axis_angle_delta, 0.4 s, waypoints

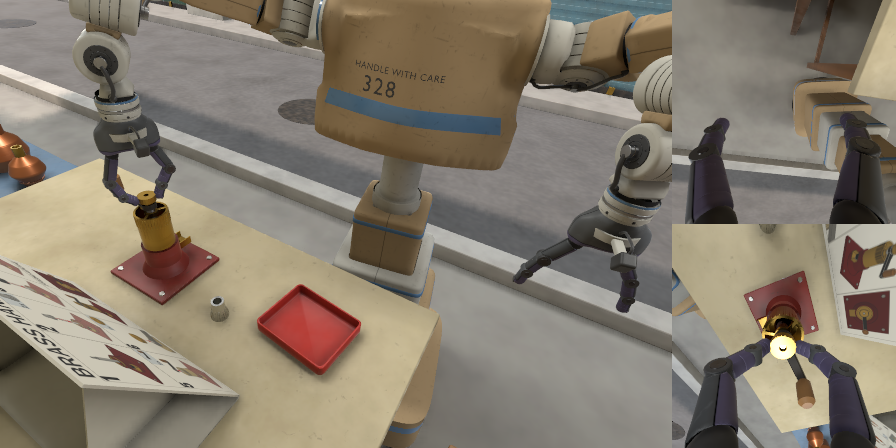R 422 -392 979, 0 0 -100, 84 -54 0, 24, tips 0 -22 146, 0 19 146. L 338 330 955, 0 0 -100, 0 -100 0, 126, tips 0 75 146, 0 -74 147. Base. Camera 842 93 1368, -76 -23 -61, -33 94 6

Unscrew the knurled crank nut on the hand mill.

right position: 0.0 0.1 0.1; rotation: 0.00 0.00 1.00 25.1; gripper: 0.9; thumb: 0.0 1.5 -0.6; index: 0.0 -2.0 -0.8
left position: 0.0 0.0 0.0
base: 0.0 0.0 0.0
